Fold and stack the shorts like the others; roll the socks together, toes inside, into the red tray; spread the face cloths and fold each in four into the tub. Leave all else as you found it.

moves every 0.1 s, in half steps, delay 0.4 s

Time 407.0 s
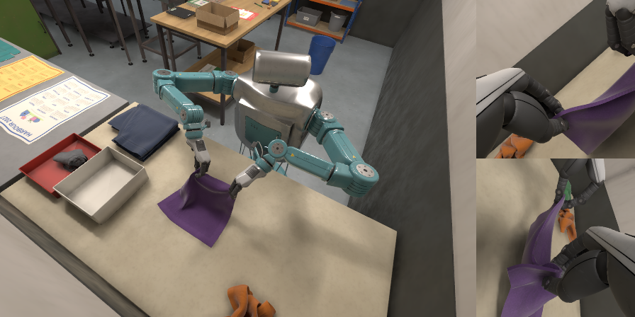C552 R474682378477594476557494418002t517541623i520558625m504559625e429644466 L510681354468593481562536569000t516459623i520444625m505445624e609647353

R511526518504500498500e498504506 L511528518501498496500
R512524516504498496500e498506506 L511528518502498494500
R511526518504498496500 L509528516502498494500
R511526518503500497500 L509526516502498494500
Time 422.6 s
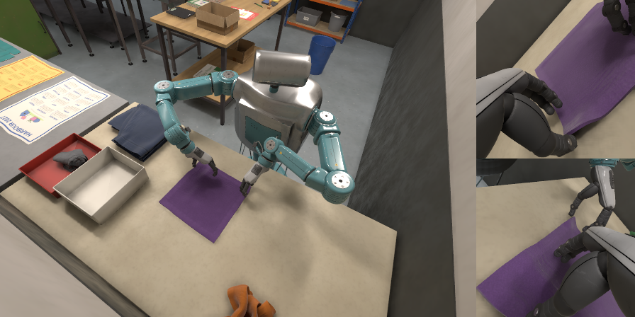C552 R475709400501600499593499463082t515499625i521596626m504596625e426663473 L525711378493599490562512578047t515484624i522422626m504422625e597659351

R488488492500534500500t500499500i500501500m500500499 L494486492501500499500t500498500
R488490492500532500500t500499500 L493488493501500499500t500499500i500501500m500501500
R487492494500532500500t500497500i500503500m500503500 L492490491503498500500t500498500i500502501m500502500
R488492492500532500500t500498500e497484513 L492492491503498500500t500495499i499503500
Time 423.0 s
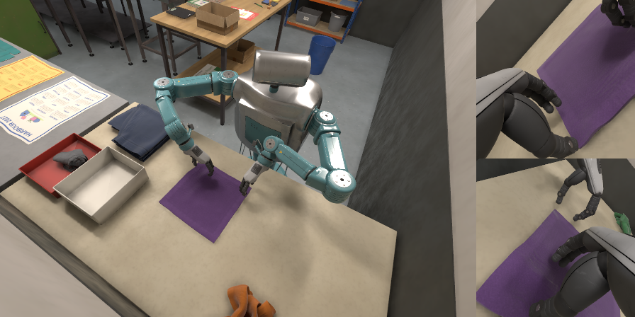C552 R474707399501600499584499445068t515505625i521588626m504589626e425661476 L525708378494599492560510579051t515486624i522420625m504420625e597658351

R487494491500534500500t500497500i500503500m500503501 L491492489501500499500t500498500i500502500m500502500
R487496491500534500500m500502500 L492494488501500499500t500495500i500503500m500502500
R485498492500532500500t500499500i500500499m499500500 L491496486501498499500t500494500i500504500m500503500
R487498494500532500500m500499500 L489500488501498499500t500496500i500503500
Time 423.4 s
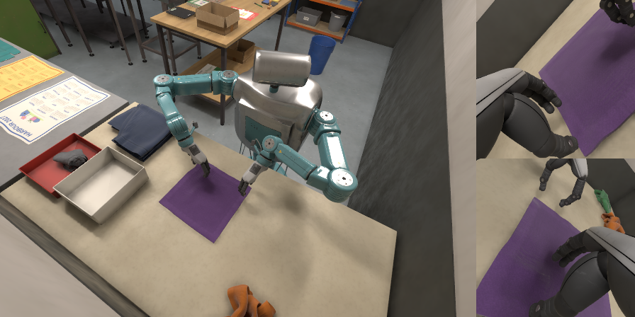C552 R471705398501600499568499427071t515504625i521590626m504590625e424659479 L523706376495600493560509580048t515485624i522422625m504421625e597656351

R487500491500534500500t500502500m500498500 L488500487501498499500t500502500i500499500m500499500
R485502490500534500500i500499500m500499500 L486500482503498500500t500506500i500496500m500497500
R485502490500532500500t501508501i500495501m500497500 L485500478503498500500t500505500i500497500m500498500e499494501
R484502491500532500500t500501500i500497501m500500499 L480502477501498499500t500505500i500496500m500498500
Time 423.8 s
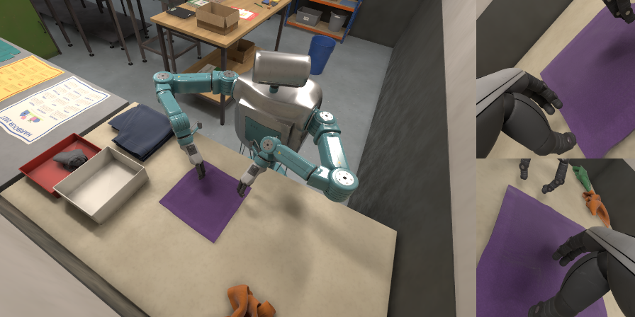C552 R468704396501600499548499412075t515502625i521591625m504592625e424657481 L522705373496600494559507580039t515479624i521426625m504424625e597655351

R484502491500534500500t500505500i500494500m500498499 L479502476501498499500m500498500
R482504490500534500500t500498499i500500499m500498500 L479504473t500503500
R484502488500532500500t500501500i500499500 L479502473501498499500i500498500m500498500
R484502488500532500500t500508500i500495500m500495500e502494489 L479502473501498499500t500502500
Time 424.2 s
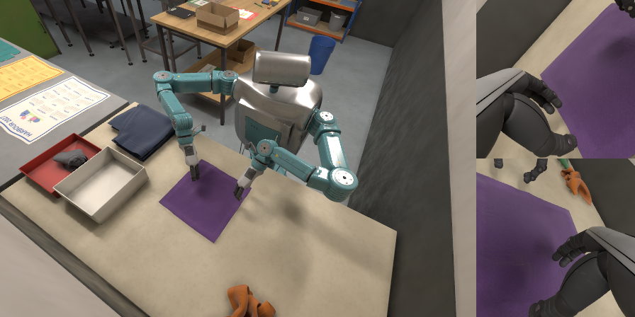C552 R465704394500600499522499403067t515507625i521588626m504589625e424656481 L518705369497600496558505581046t515483624i521423625m504422625e596654351

R485504490500534500500t500501500i500498500m500499500 L477502474i500498500m500498500
R485504490499534501500t500505500i500495500m500498500 L480502474501498499500
R487504491500532500500t500499500i500501500m500498500 L483502477t500502500i500498500m500498500
R488502492500532500500 L485502481503498500500
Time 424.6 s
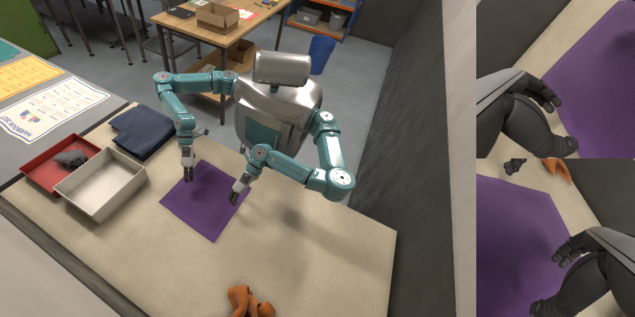C552 R462705392501600499501499400065t515507625i521586625m504588625e424657480 L514705364498600497557503582051t515486624i521420625m504420625e595655351

R490504494500534500500i500501500m500498500 L486504485
R493508493500530500500 L488508484
R491512492500526500500 L488512484500498500500
R491518492501524501500t500504500i500497500m500499500 L489518485
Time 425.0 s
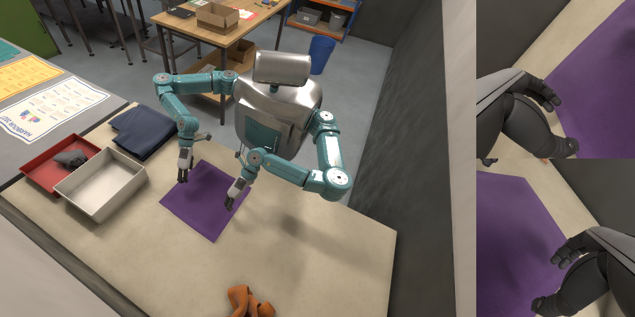C552 R458706389500600499474499404058t515511625i521583625m504584625e425656476 L509706358499600499556501583055t515488624i521418625m504418625e592655352

R491524492501520501500t500501500i500499500 L491524486e494506500
R494526495500516500500t500504500i500497500m500498500 L494524489
R497522497499514501500t500499500i500501500m500499500e502504491 L495520493
R499516499499510501500 L499516499
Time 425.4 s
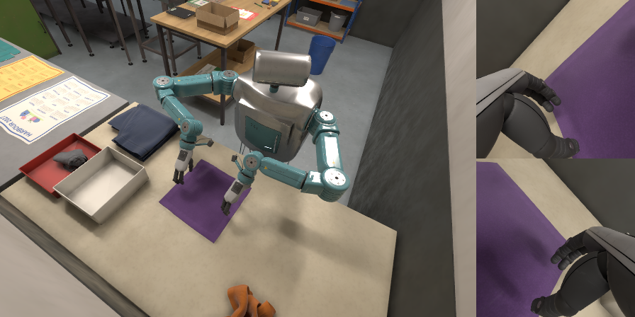C552 R456708388500600499454500411057t515511625i521583625m504583625e426658471 L507708355500600499555501583055t515488624i521418625m504418625e591657352

R500510500500506500500 L500510500
Rm500501500 L500506500
hold
hold
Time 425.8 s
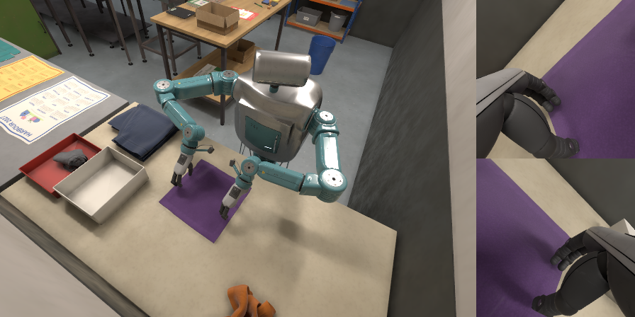C552 R455713387499600499446499416054t515513625i521581625m504582625e427659469 L506712354500600499555501583055t515488624i521418625m504418625e590658352

hold
R500502500 L500502500
R500504500 L500504500
R500506500 L500506500
R500506500 L500506500
R500508500 L500506500
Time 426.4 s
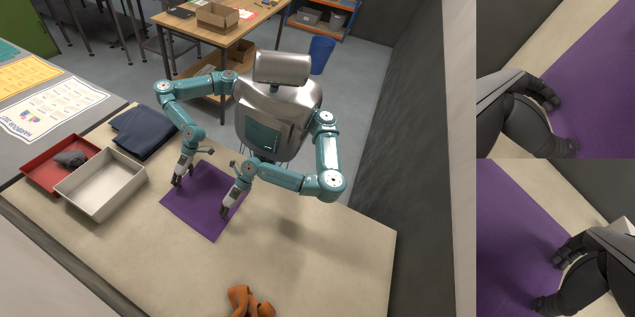C552 R455714387500600499445499417056t515512625i521582625m504583625e427660468 L506714354499600499555501583055t515488624i521418625m504418625e590659352

R500508500 L500506500
R500508500 L500508500
R500508500 L500508500
Rt500499499
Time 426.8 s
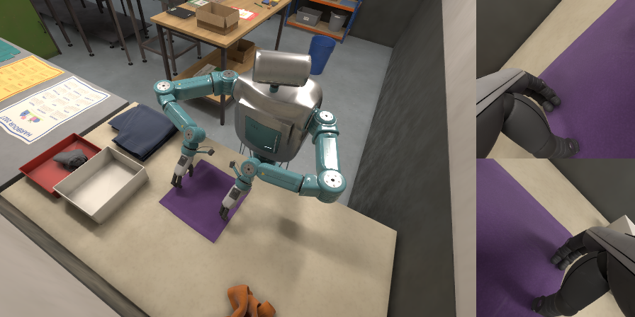C552 R455715387500600499445499417056t515512625i521582625m504583625e427660468 L506715354499600499555501583055t515488624i521418625m504418625e590660352

L500508500501502499500m499500500
Rt500503500i500498500m500499500 Lt500496500i500502500m500501500
Rt501513499i500491499m500496499 Lt501488500i500507500m500503500
Rt501522497i500486498m500493499 Lt501481498i499512499m500506499
Rt502524496i500485498m500491499 Lt501480497i499513498m500507499
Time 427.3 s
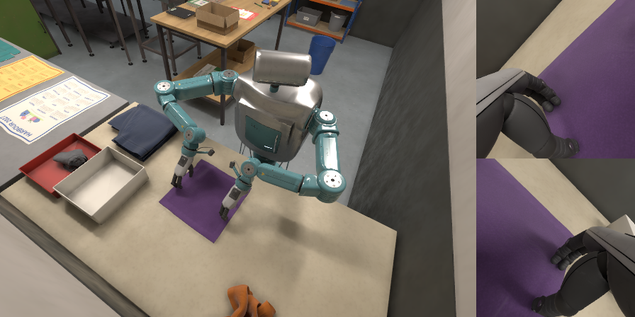C552 R455715387500600499445499417056t515512625i521582625m504583625e427661468 L506715354499600499555501583055t515489624i521418625m504418625e590660352

Rt501519496i500487498m500491499 Lt501482496i500512498m500509499
Rt500507499i500493499m500494500 Lt501492499i500506499
R500506500t500500501i500498500 Lt500498500
Rt499492502i500504501m500501501 Lt499508502i500497501m500499501
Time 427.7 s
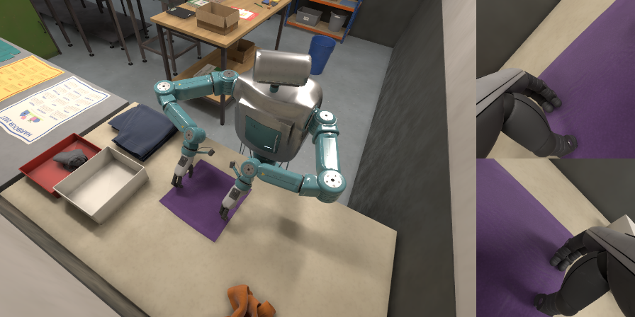C552 R455715387500600499445499417042t515520624i521575625m504579624e427661468 L506715354499600499556501583043t515480624i521423625m504420625e590660352

Rt499486503i500509502m500504502 Lt499514503i500493502m500497502
Rt499485503i500510502m500505502 Lt499514503i500492502m500496502
Rt499486502i500509501m500505501 Lt499513502i500492502m500496502
Rt500488501i500506501m500504501 Lt499510501i501494501m500496502
